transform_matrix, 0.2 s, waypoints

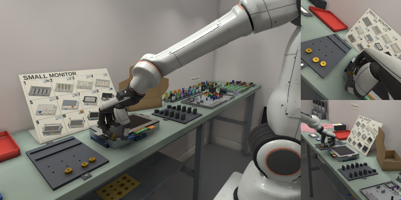R 522 186 40, 5 1 -100, 98 17 5, 5, tips 25 48 154, 25 84 156, 9 64 89, -14 61 80, -31 60 72. Base. Camera 11 531 339, 66 -70 -25, -73 -68 -2
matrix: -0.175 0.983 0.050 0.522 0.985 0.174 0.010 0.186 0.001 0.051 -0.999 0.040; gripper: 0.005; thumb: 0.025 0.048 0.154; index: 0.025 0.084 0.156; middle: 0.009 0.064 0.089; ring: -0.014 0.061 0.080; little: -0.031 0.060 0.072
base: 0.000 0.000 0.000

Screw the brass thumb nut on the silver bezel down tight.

matrix: -0.001 0.999 0.051 0.522 1.000 0.001 0.000 0.185 0.000 0.051 -0.999 0.039; gripper: 0.000; thumb: 0.025 0.052 0.152; index: 0.026 0.079 0.154; ring: -0.014 0.062 0.079
